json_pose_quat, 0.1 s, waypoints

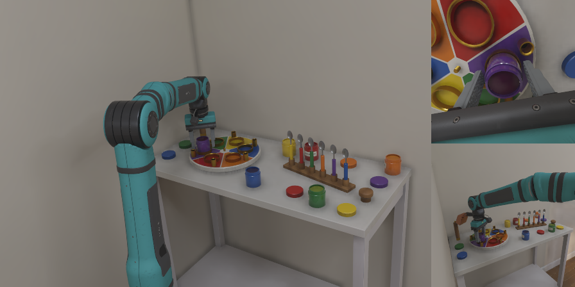R 642 -192 912, 1 1 -100, 2 100 1, 64. Base. Camera -1040 -204 1690, 91 -2 -42, -7 -99 -11
{"arm": {"position": [0.642, -0.192, 0.912], "rotation": [0.003, 0.008, 1.000, 0.003], "gripper": 0.064}, "base": [0.000, 0.000, 0.000]}

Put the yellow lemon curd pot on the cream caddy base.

{"arm": {"position": [0.642, -0.192, 0.923], "rotation": [-0.002, 0.008, 1.000, 0.000]}}
